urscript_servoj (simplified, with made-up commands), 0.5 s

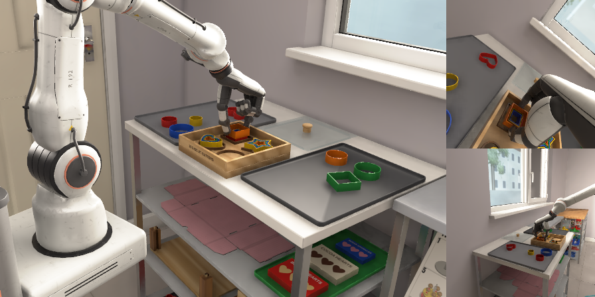R joints 3 0 118 -21 30 13, 614 -32 912, 1 1 -100, 97 -24 0, 31, tips 21 30 177, 21 103 179, 9 62 99, -14 58 88, -30 57 80. Torso joints 384. Base. Camera -435 -804 1391, 72 57 -39, 63 -78 3
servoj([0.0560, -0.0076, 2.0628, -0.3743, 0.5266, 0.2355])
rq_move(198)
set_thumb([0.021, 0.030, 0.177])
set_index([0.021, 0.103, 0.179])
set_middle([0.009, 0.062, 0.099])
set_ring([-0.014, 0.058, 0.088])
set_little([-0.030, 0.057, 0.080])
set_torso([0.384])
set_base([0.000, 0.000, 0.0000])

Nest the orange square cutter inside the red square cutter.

servoj([0.0569, 0.0043, 2.0850, -0.3777, 0.4802, 0.2678])
rq_move(204)
set_thumb([0.021, 0.033, 0.177])
set_index([0.021, 0.101, 0.178])
set_middle([0.009, 0.062, 0.104])
set_ring([-0.014, 0.058, 0.092])
set_little([-0.029, 0.056, 0.083])
